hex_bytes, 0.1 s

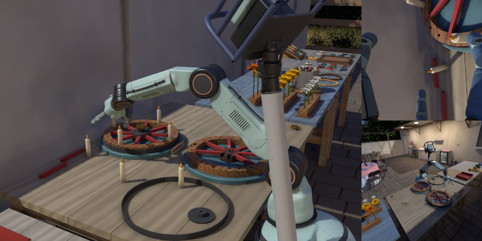R -298 554 1590, -36 57 74, 2 80 -61, 142, tips 0 -80 146, 70 40 147, -70 41 146. Base. Camera 753, 0 34 94, 100 -1 0

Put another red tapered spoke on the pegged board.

7077EA80B85E79865B000800800800800800800800800800800800800
